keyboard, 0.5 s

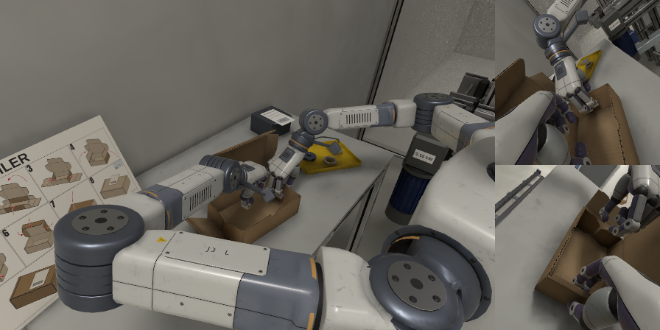R 146 634 775, 4 100 3, -78 5 -63, 6, tips 15 39 122, 24 60 124, 5 61 124, -10 43 56, -22 42 51. L 59 575 680, 12 96 25, -50 27 -82, 17, tips 17 -24 107, 17 -70 107, 6 -44 75, -10 -40 66, -21 -39 59. Base. Camera 675, 4 57 82, 100 -7 0

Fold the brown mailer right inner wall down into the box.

R> x6 L> d40 r11 w5 i3 q19 l1
